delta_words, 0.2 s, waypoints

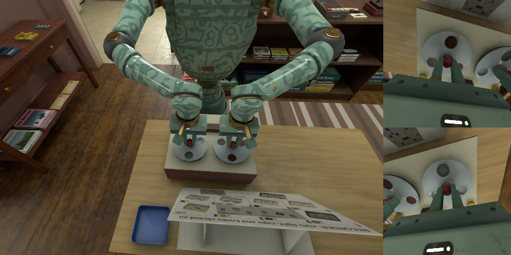R -21 526 333, 0 100 -1, -100 0 8, 19. L 128 526 322, -1 100 0, -100 -1 8, 19. Base. Camera 671, -2 80 60, 100 3 0

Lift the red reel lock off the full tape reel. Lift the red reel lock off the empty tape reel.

R right 1 away 1 tipaway 0 close 11 L near 1 tipaway 0 close 12 B500500500
